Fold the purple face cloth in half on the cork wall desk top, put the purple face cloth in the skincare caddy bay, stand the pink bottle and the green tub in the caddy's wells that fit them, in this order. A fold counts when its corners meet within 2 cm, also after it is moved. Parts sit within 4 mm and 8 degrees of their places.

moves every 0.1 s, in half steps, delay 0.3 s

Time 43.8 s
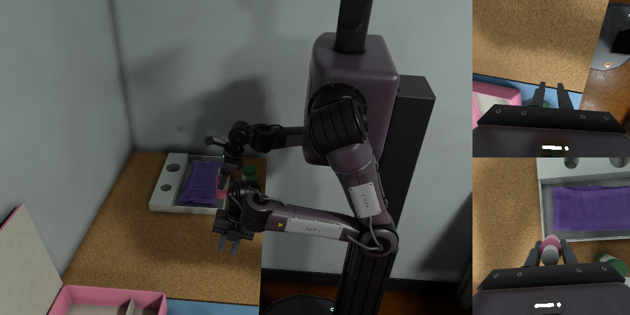C533 R484717540471596502507501600037e590673556 L494713457479598502597521491024e584669432

R392494546501510503500
R392494546502512501500
R393496545500512500500
R402502541499510502500
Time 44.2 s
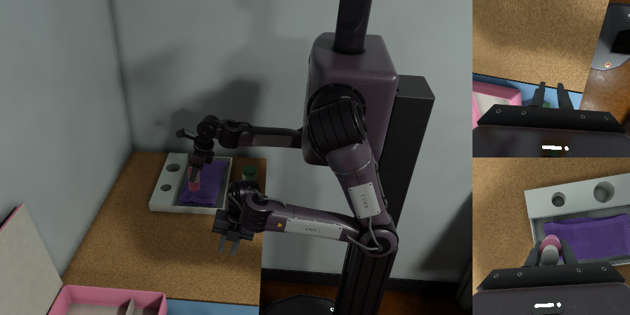C533 R459716550471596504515500599037e567676550 L494713457479598502597521491024e584669431

R434518527501506503500
R467530515
R493522507
hold
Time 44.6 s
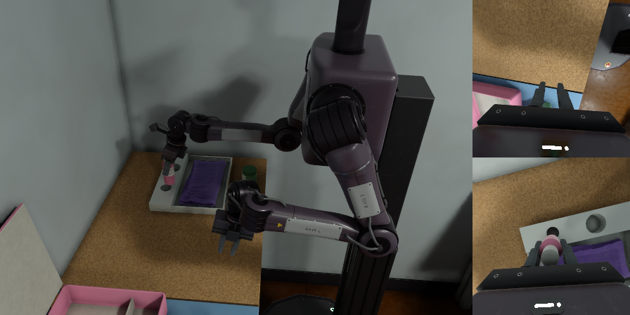C533 R436717559472596506523500597037e544670548 L494713457479598502597521491024e584669431

hold
R502498501
hold
hold
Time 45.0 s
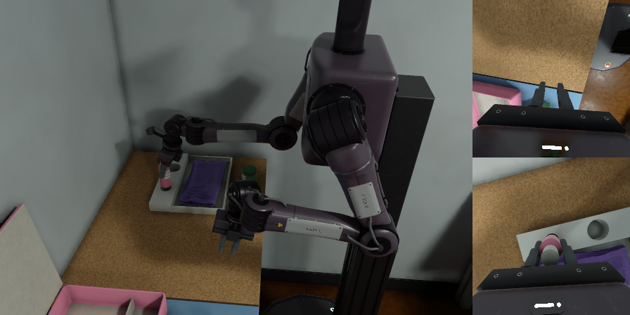C533 R434721560471595507524500597037e540669547 L494713457479598502597521491024e584669431

R502498501500502500500
R501496503
hold
hold
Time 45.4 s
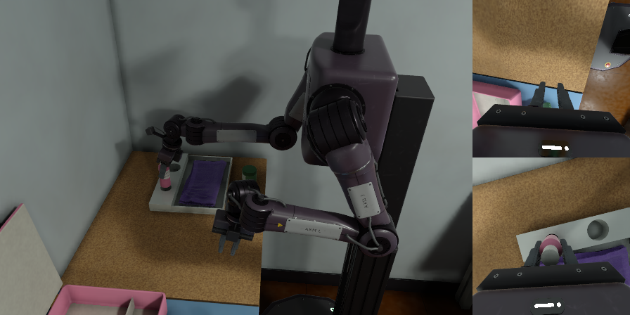C533 R434721560471595507524500597037e540669547 L494713457479598502597521491024e584669431

hold
R504512498
R505526496
R505530496
R503528499e494498487
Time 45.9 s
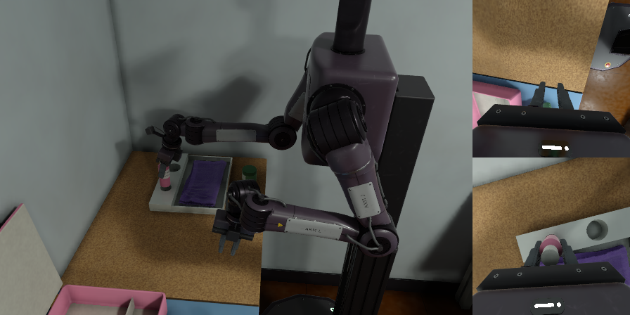C533 R434721561471595507524500597037e539669548 L494713457479598502597521491024e584669431

R504530500
R503526499
R502516501
hold
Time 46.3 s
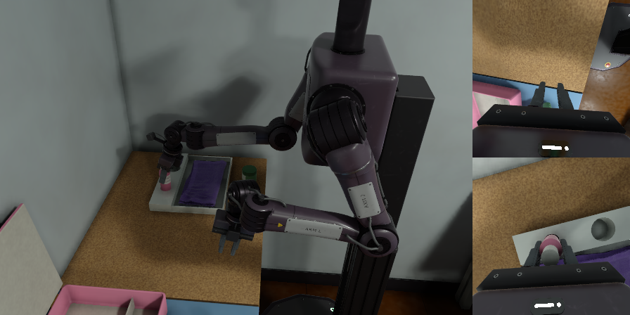C533 R434727560471596507524500597037e539669546 L494713457479598502597521491024e584669431

hold
hold
R503500499500500500540
R503500499500500500540
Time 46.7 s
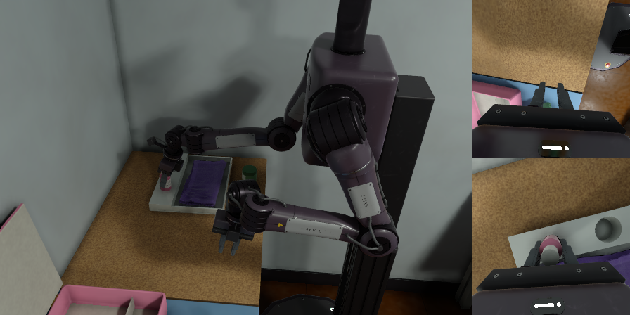C533 R434731560471595507524500597037e539668545 L494713457479598502597521491024e584669432

R503500499500500500540
R503500499500500500540
R502498501500500500529
hold
hold
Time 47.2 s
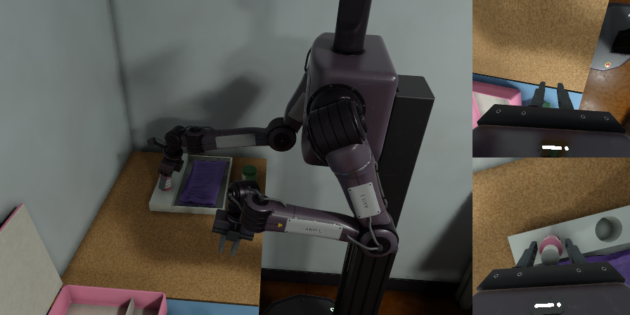C533 R434731560471596507524500597064e539668545 L494713457479598502597521491024e584669432

hold
R503486499
R503464499
R504436500
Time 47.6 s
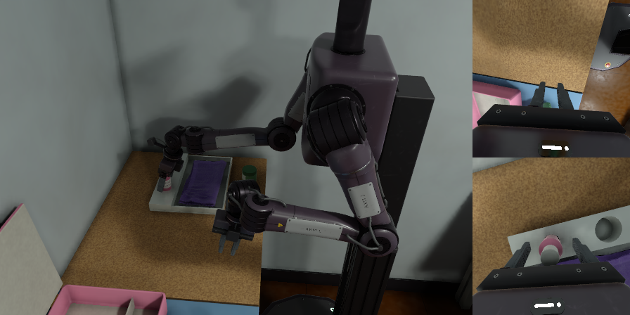C533 R434731560471596507524500597086e539668545 L494713457479598502597521491024e584669432

R506410501500502500500
R531412507497510501500
R571434518493524500500
R601462527490536501500
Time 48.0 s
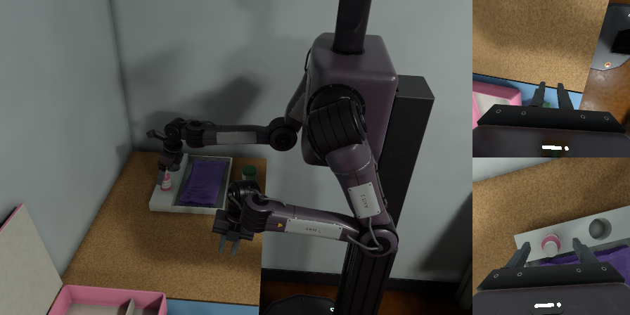C533 R435721560471596507524500597086e540669546 L494713457479598502597521491024e584669432

R613480530490542501500
R618494530491542499500
R618504530491542499500
R618516530495542497500
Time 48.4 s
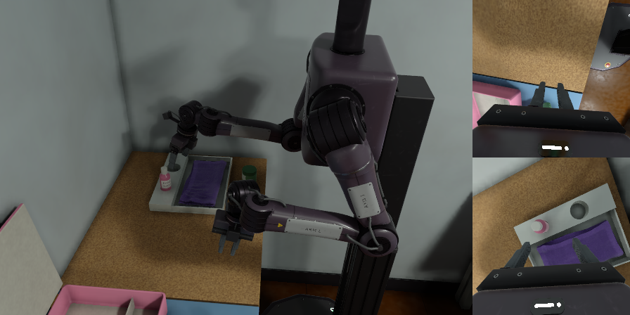C533 R451708564472596508544505590086e550673551 L494713457479598502597521491024e584669432

R618530530500538493500
R615540531501536491500
R613542530501536491500
R612542529502536492500
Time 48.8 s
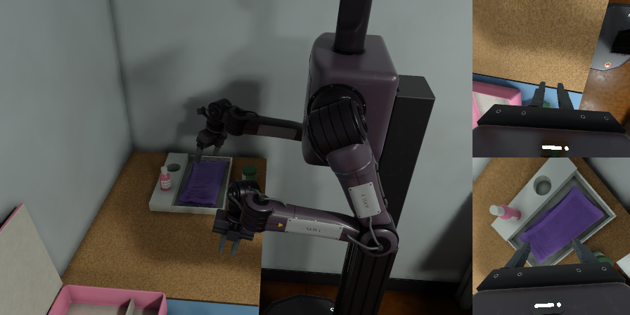C533 R476710571476596512569509571086e572675558 L494713457479598502597521491024e584669432

R607542528502534492500
R591536523502528492500
R568526516501522494500
R541516509502514497500
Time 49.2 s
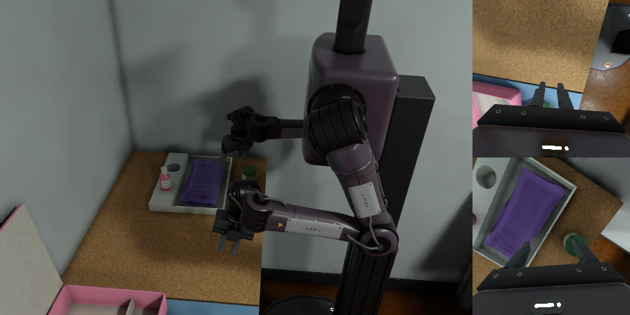C533 R501719577485597518587504550086e591672561 L494713457479598502597521491024e584669432

R518506504
hold
hold
hold
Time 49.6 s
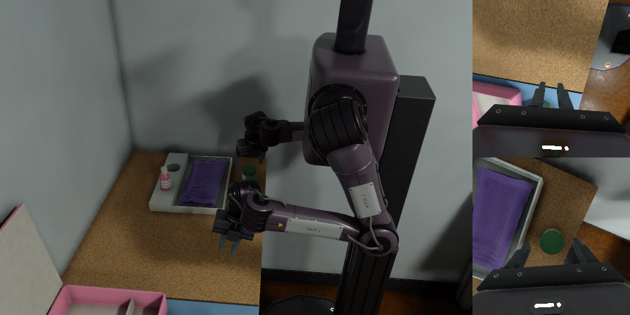C533 R514725581492598520593500537086e602669558 L494713457479598502597521491024e584669432

hold
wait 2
R501498498
hold
R501500498
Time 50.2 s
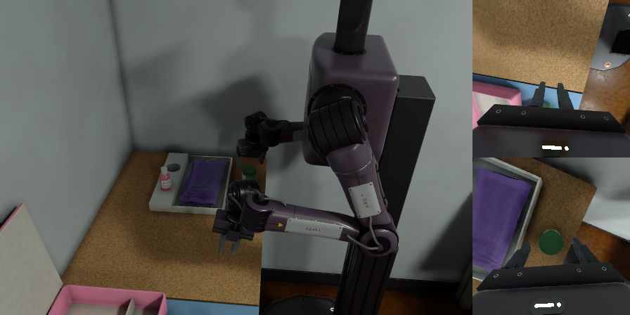C533 R514725581492598521593500537086e602669558 L494713457479598502597521491024e584669432

hold
R501500498
R501514498
R503528499
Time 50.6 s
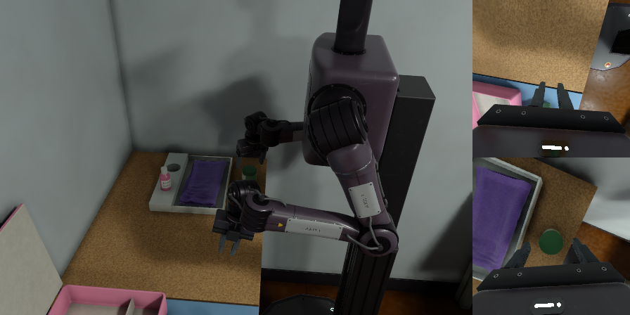C533 R514725580492598521593500537086e602669558 L494713457479598502597521491024e584669432

R503536499
R501538498500500500500
R500532500
R502524501
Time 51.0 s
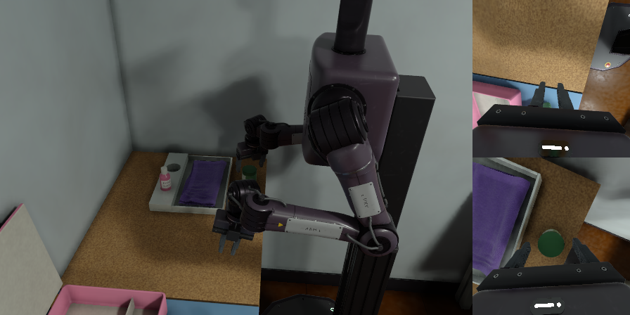C533 R514729581492598520593500537086e601670553 L494713457479598502597521491024e584669432

R503514499
Re494500487
hold
hold
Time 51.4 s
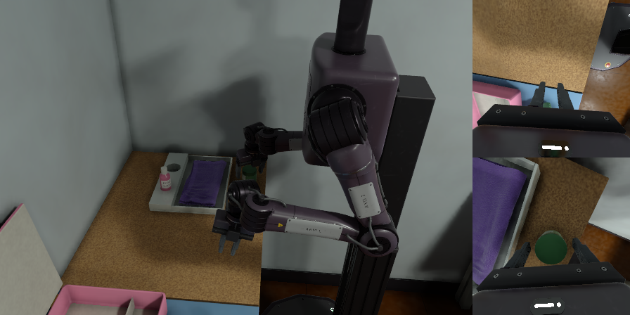C533 R514736580492598520593500537086e599671543 L494713457479598502597521491024e584669432

R503500499500500500493
hold
hold
hold
hold
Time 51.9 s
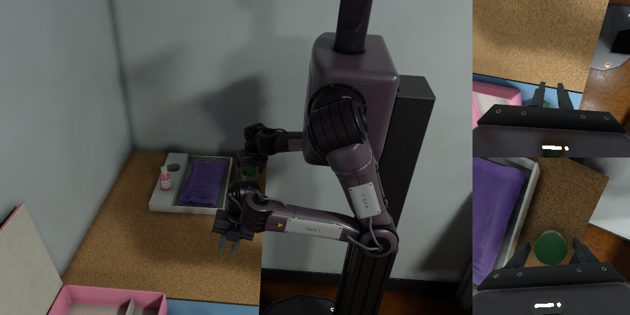C533 R514736580492598520593500537086e598671541 L494713457479598502597521491024e584669431

R500498500500500500493
hold
R503498499500500500493
hold
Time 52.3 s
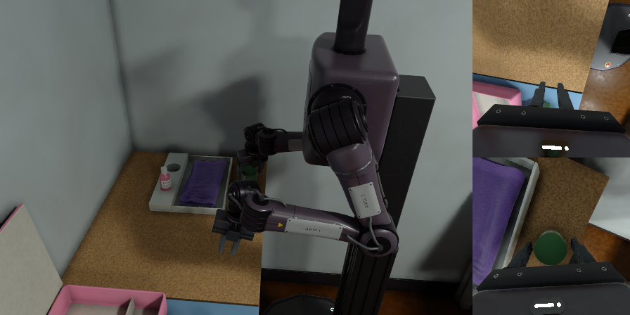C533 R514736580492598520593500537072e598671541 L494713457479598502597521491024e584669431

R503500499500500500493
R500500500
R500498500500500500493
hold
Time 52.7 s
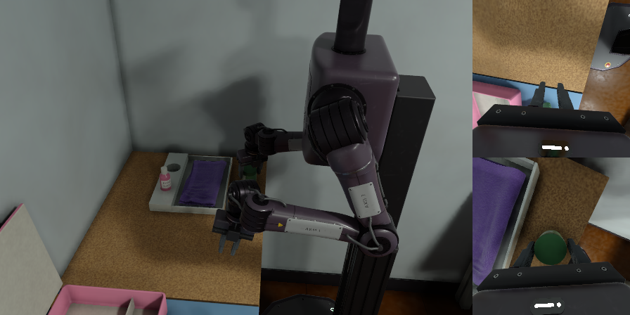C533 R514736580492598520593500537059e599671541 L494713457479598502597521491024e584669431

hold
hold
R503498499500500500493
R503498499500500500504
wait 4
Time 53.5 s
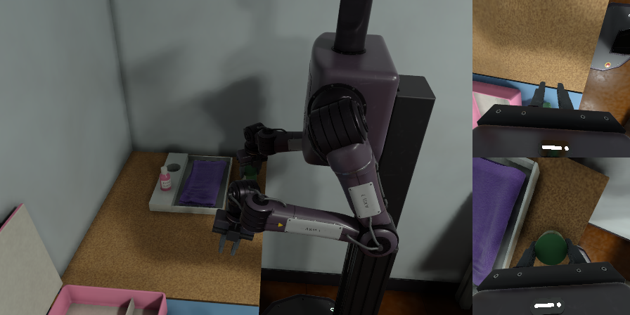C533 R514736581492598520593500537056e598671542 L494713457479598502597521491024e584669432

hold
R500478500
R497454501
R485434502
R466426505500498500500
R437446511500496500500
R408474516500496500500
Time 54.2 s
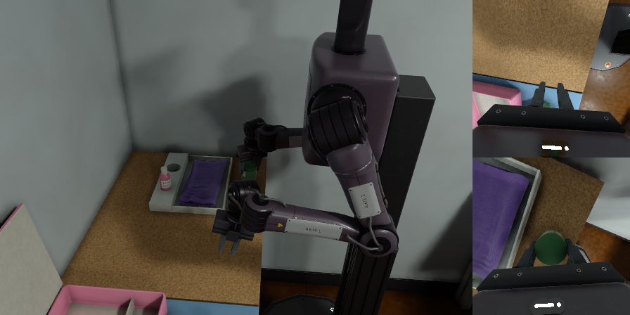C533 R513730581492598520593500537056e599671548 L494713457479598502597521491024e584669431

R393488517499496502500
R392492516499494502500
R395494515
R396492516502496501500
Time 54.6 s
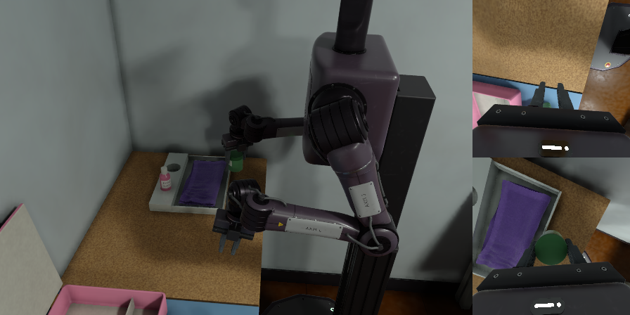C533 R497720584492598520592499540056e588672568 L494713457479598502597521491024e584669432

R396492516501494503500
R393494517501494503500
R393494517500494500500
R395494518500494500500
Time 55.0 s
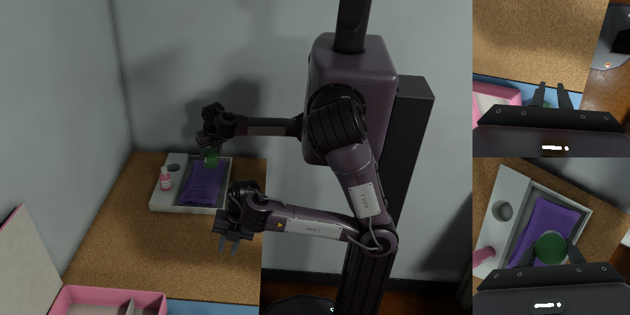C533 R473719588491598520590499543056e565674565 L494713457479598502597521491024e584669431

R399498515501494503500
R408504512
R439518507501498503500
R470528503
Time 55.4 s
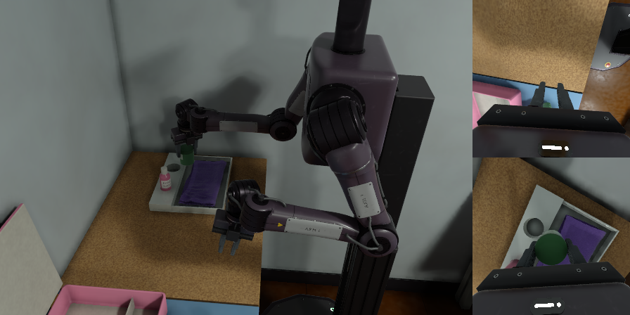C533 R449719592491598519589499546056e542668561 L494713457479598502597521491024e584669431

R494520499499498502500
R501504498
hold
hold
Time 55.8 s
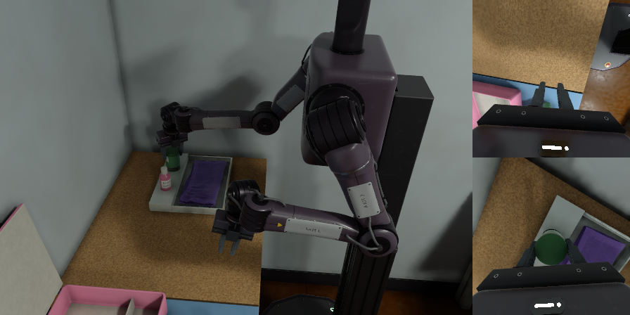C533 R437724594490598519588500548056e527660558 L494713457479598502597521491024e584669431

R501510498
R501524498
R503530499
R503528499
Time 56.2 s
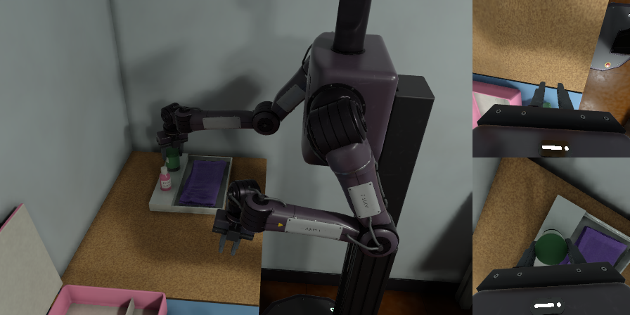C533 R437724594489598519588500548056e527660558 L494713457479598502597521491024e584669431

R504528498
R504524498
R503512499
hold
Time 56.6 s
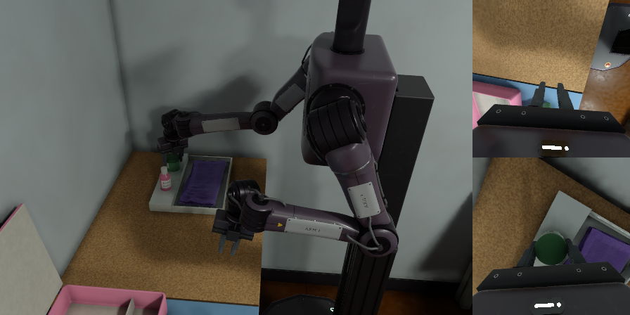C533 R437732594490598519588500548056e526660557 L494713457479598502597521491024e584669431

R503498499
hold
hold
hold
R503498499500500500527
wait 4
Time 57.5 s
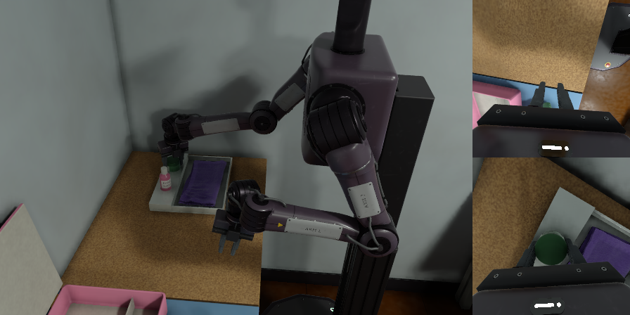C533 R437735594490598519588500548056e525659556 L494713457479598502597521491024e584669431

hold
hold
hold
R503488499
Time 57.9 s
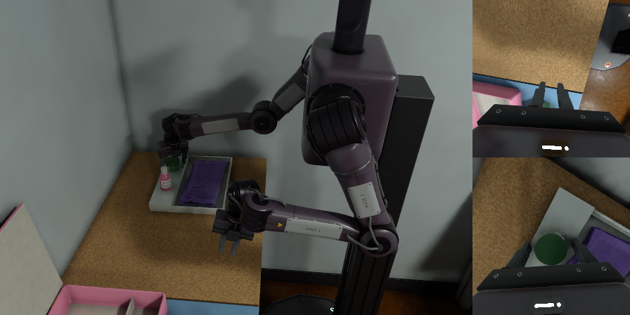C533 R437735594490598519588500548083e525659556 L494713457479598502597521491024e584669431

R503470499
R512448500502500501500
R529430499
R551430496502500504500
R571440492502500508500
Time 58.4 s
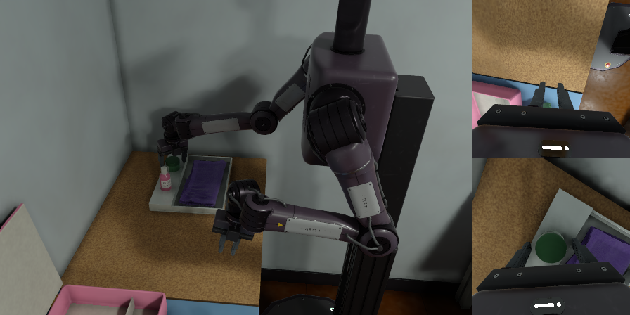C533 R437732594489598519587500548083e526660556 L494713457479598502597521491024e584669431

R582450492502500508500
R584454493501500506500
R573462491501500506500
R555472494
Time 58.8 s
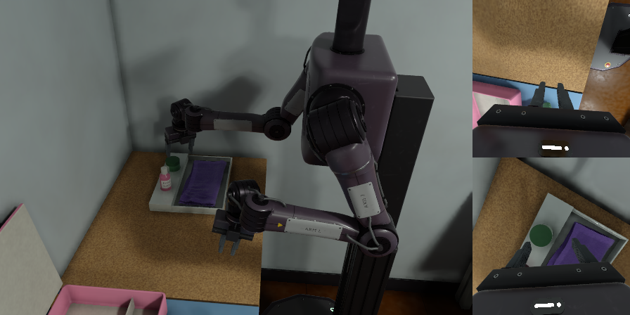C533 R447717593486597520587503548083e540668559 L494713457479598502597521491024e584669431

R534482498502500501500
R514492499
hold
hold
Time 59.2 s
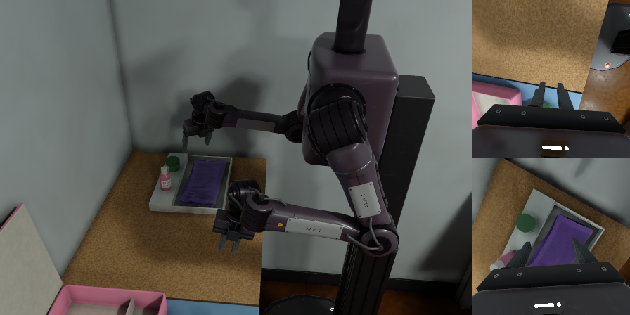C533 R463709591481596521587507549083e556672565 L494713457479598502597521491024e584669431

hold
hold
hold
hold
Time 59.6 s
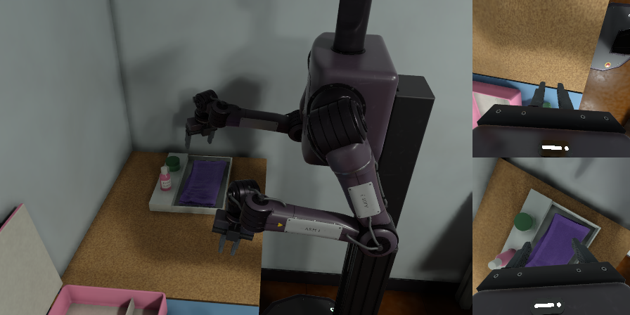C533 R464708591481596522587506549083e558672566 L494713457479598502597521491024e584669431

hold
hold
hold
hold
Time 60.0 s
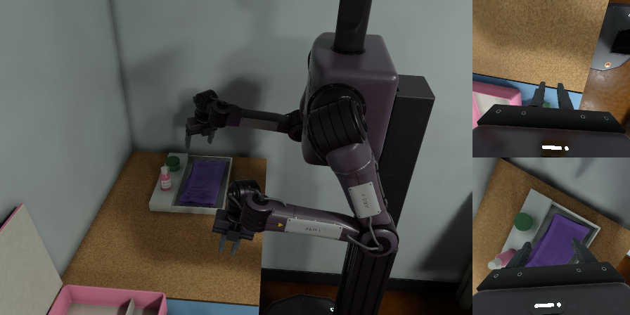C533 R464708591481596522587506549083e558672566 L494713457479598502597521491024e584669431

hold
hold
hold
hold
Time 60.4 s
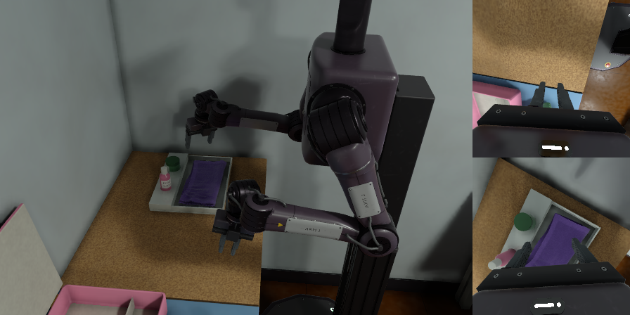C533 R464708591481596522587506549083e558672566 L494713457479598502597521491024e584669431

done
